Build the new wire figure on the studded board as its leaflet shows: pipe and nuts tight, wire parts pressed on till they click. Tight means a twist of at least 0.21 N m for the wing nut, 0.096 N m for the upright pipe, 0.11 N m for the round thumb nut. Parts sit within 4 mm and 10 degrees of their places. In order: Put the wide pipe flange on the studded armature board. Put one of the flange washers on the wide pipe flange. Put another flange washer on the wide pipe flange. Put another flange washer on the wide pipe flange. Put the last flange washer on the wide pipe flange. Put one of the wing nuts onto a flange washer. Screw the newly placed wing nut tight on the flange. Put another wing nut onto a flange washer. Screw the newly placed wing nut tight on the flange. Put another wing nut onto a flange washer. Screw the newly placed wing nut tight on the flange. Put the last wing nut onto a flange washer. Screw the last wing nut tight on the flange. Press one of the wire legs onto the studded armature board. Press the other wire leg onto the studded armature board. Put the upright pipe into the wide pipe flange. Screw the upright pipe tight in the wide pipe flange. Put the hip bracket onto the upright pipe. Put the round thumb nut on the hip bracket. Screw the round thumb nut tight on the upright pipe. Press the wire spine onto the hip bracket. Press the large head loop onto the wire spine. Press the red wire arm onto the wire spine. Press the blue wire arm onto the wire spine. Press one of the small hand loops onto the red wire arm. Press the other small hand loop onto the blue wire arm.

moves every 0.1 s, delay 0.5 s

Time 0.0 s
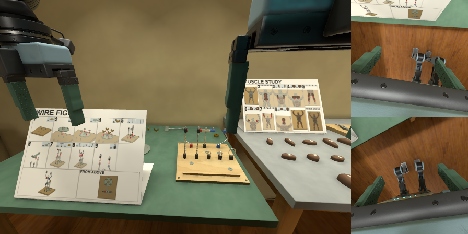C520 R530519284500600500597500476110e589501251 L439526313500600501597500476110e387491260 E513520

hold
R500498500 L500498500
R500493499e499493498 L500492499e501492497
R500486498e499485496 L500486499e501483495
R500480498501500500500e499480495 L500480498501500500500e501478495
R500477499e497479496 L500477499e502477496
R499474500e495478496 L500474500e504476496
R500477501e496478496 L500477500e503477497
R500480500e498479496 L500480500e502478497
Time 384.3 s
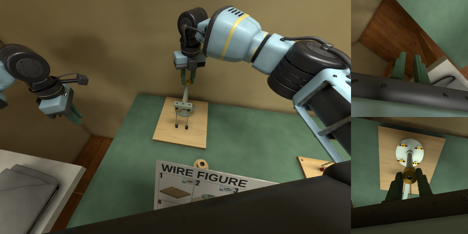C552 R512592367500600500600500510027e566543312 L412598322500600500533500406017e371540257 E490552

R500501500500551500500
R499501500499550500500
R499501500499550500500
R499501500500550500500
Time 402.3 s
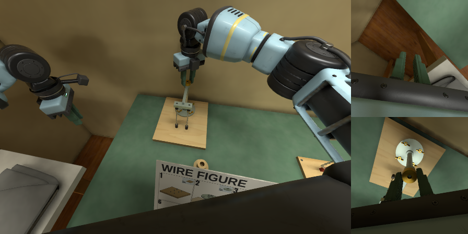C552 R512593367500600500592500539029e566543312 L412598322500600500533500406017e371540257 E490552

R500502500499546500500
R500502500500539500500
R500500500500494500500
hold
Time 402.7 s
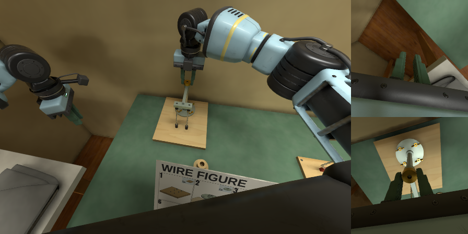C552 R512593367500600500595500470029e566543312 L412598322500600500533500406017e371540257 E490552

hold
hold
hold
R500501500500507500500
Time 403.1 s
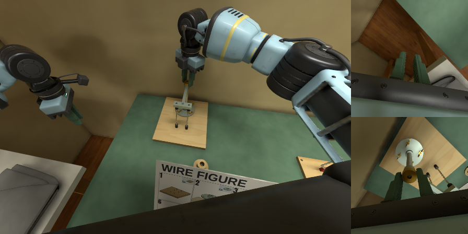C552 R513593367500600500557500418029e566543312 L412598322500600500533500406017e371540257 E490552

R500501500500515500500
R500501500500520500500
R500501500500524500500
R500501500500526500500
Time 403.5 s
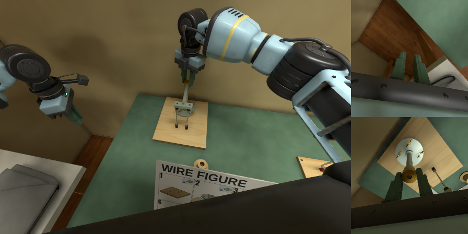C552 R513593367500600500571500430028e566543312 L412598322500600500533500406017e371540257 E490552

R500501500500524500500
R500501500500518500500
R500500500500491500500
hold
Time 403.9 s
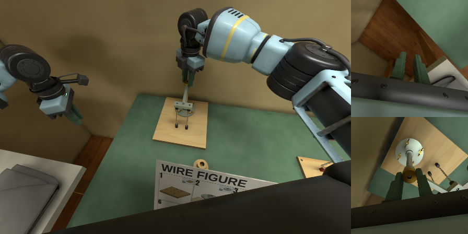C552 R512593367500600500553500415027e566543312 L412598322500600500533500406017e371540257 E490552

hold
R500500500500499500500
hold
R500500500500499500510
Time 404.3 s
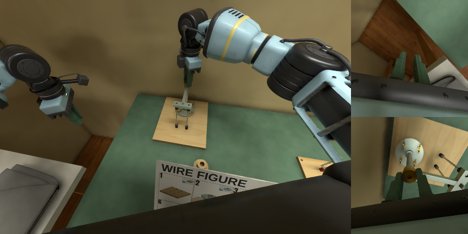C552 R513593367500600500529500404027e566544312 L412598322500600500533500406017e371540257 E490552

hold
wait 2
R500496500
R500490500
R504482498500502500500
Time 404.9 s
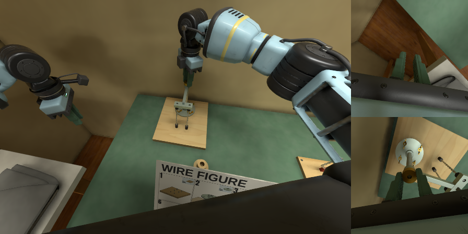C552 R513593367500600500538500408033e566544312 L412598322500600500533500406017e371540257 E490552

R511476494500504500500
R521475489500508500505
R533478482500512500500
R542482478500516500505
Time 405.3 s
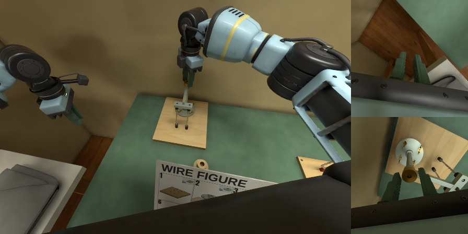C552 R513591367500600500539500408037e566543312 L412598322500600500533500406017e371540257 E490552

R545487476499518500500
R545491475499519500504
R546493475499519500500
R546495475499519500505
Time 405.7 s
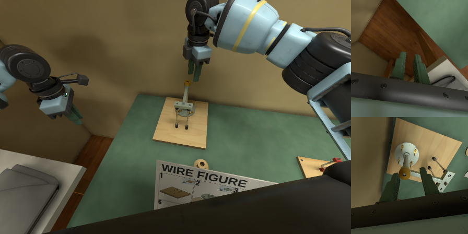C552 R519581363500600500530501405042e573539311 L412598322500600500533500406017e371540257 E490552

R546497475499519500500
R546498475499519500504
R546499475499519500500
R546501475499519500505
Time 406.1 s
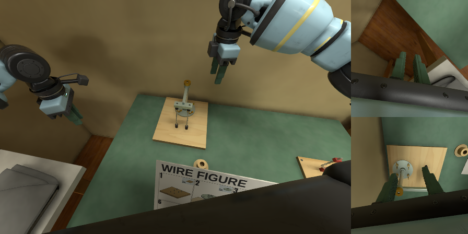C552 R539576352500600501503501400051e594538306 L412598322500600500533500406017e371540257 E490552

R546502475499519499500e535499464
R546502475499519499505e532499463
R546503475499519500500
R546504475499519500504
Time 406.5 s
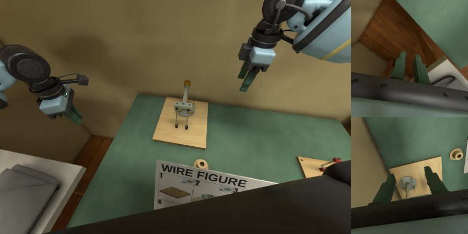C552 R559575341499600501474500403060e614539294 L412598322500600500533500406017e371540257 E490552

R546503475500519500500
R546506475500518500505
R546506476500518500500
R545507476499519500504
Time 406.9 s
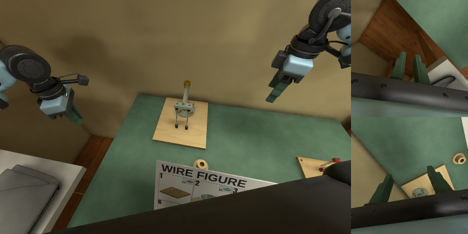C552 R580576330500600500447500415070e630539278 L412598322500600500533500406017e371540257 E490552

R545508475499519499500
R545509476500519499505
R545510476500519500500
R545512476500519500504
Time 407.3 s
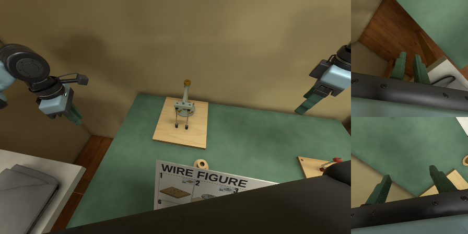C552 R600577318499600500425500433079e640541259 L412598322500600500533500406017e371540257 E490552

R544513476500519500500e501503463
R543515476500518500505e499504467
R543517477500518499500e498503470
R542521477499519499504
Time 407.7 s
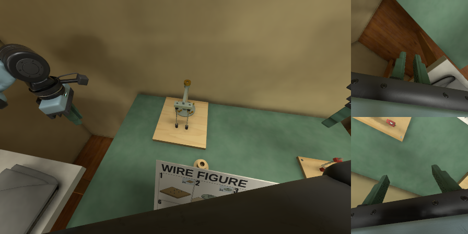C552 R620581307500600500409500458088e645542239 L412598322500600500533500406017e371540257 E490552

R541524478500519500500
R536528480500516500500
R529531484500512499500
R519528490500508499503e498504492
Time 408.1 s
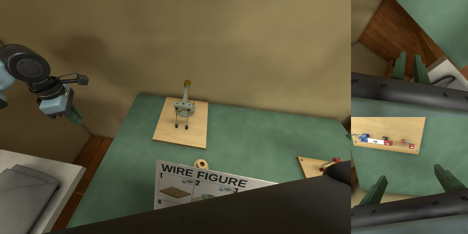C552 R639588296499600500401499486097e646543222 L412598322500600500533500406017e371540257 E490552

R509520495500505500500
R502511499
R500504500
hold
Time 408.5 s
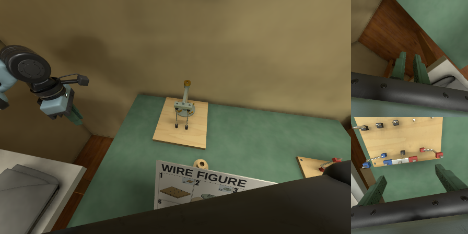C552 R656599287499600500401499512101e644544212 L412598322500600500533500406017e371541257 E490552

R500500500
hold
R500503499
R498507497500501500500
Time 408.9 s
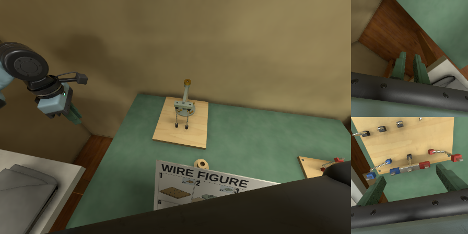C552 R660606285500600500402500518104e644543210 L412597322500600500533500406017e371540256 E490552

R498511496
R500513498
R500510500
hold
R500501500
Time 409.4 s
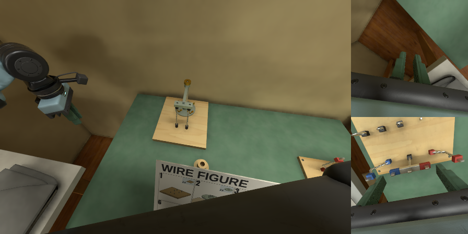C552 R660607284500600500402500518104e644543210 L412597322500600500533500406017e371540256 E490552

hold
hold
R500500500500500500460
R500500500500500500460
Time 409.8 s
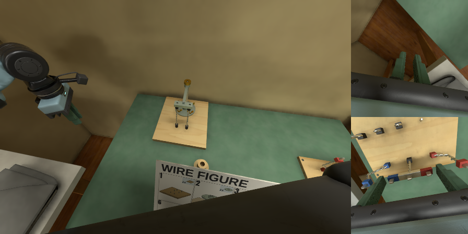C552 R659611284500600500402500519104e644543210 L412597322500600500533500406017e371540256 E490552

R500500500500500500460
R500500500500500500460
R500500500500500500490
R500500500500500500490
R500495500500500500490
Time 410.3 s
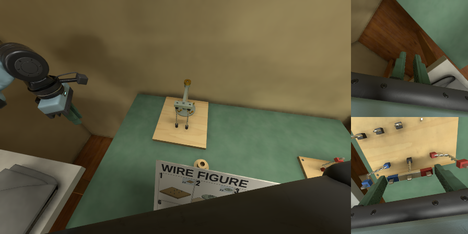C552 R659611284500600500402500519087e644543210 L412597322500600500533500406017e371540256 E490552

R500488500
R500481500
R499475500e499501496
R493468502e500501500
R484461505e501498503
R475458508e502497508
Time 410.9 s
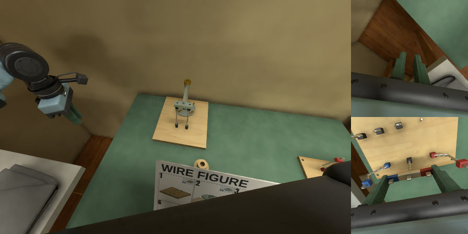C552 R659611284500600500402500519087e644543210 L412597322500600500533500406017e371540256 E490552

R467462511e502497510
R462467512e503499517
R459471513e503494519
R457474514e503489520
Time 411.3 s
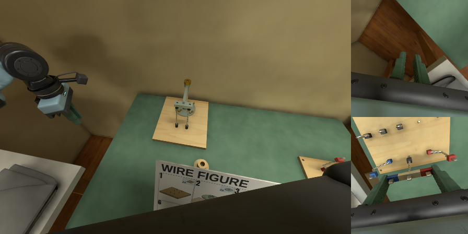C552 R658599284500600500402500519087e644543208 L412597322500600500533500406017e371540256 E490552

R454478514e502488525
R453478515
R453481515
R453482515
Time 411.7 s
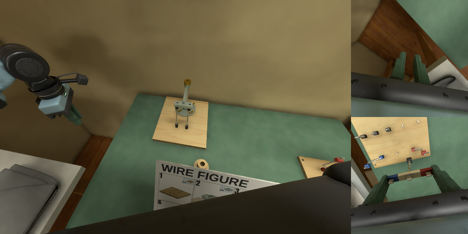C552 R644583288500600500402500519087e645542213 L412597322500600499533500406017e371540257 E490552

R452484515
R452486515
R451487516
R451488516e484503555 Le499500500
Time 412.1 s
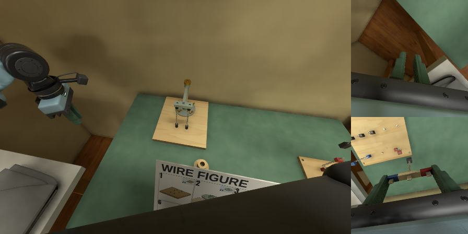C552 R625572295500600500402500519087e646537224 L412597322500600500533500406017e371540257 E490552

R451488515e481496552
R451489515e478490547 Le500497500
R451491516e475488545 Le500497500
R451492516e472484541 Le500504501
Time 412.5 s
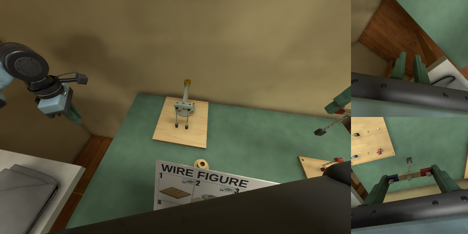C552 R603564302500600500402500519087e645540244 L412597322500600500533500406017e371540256 E490552

R450493515e471478535
R450493515e469471530
R450494516e466471528
R450496516500500500500e464474526
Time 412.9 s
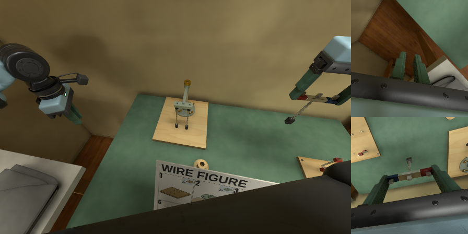C552 R581560309500600500402500519087e636539268 L412597322500600500533500406017e371540257 E490552

R450497516e461479525
R449499516e459487525
R449500516e456491524
R450503516
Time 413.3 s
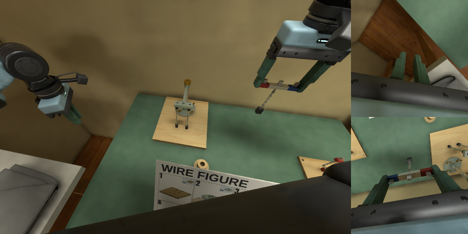C552 R559556316500600500402500519087e623529284 L412597322500600500533500406017e371540256 E490552

R450507516
R453512515
R457517514
R468519510
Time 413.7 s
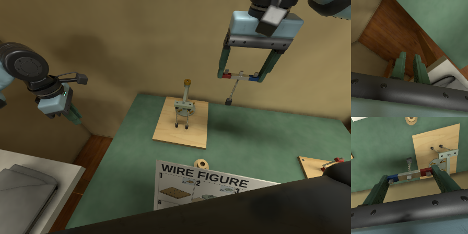C552 R537554323501600499402501519087e605520296 L412597322500600500533500406017e371540256 E490552

R483518506
R494513503
hold
hold
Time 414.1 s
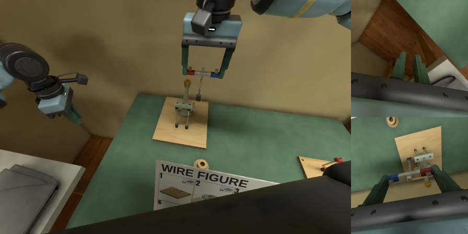C552 R515557330501600499402501519087e585519305 L412597322500600500533500406017e371540257 E490552

hold
hold
R500500501
R501500503
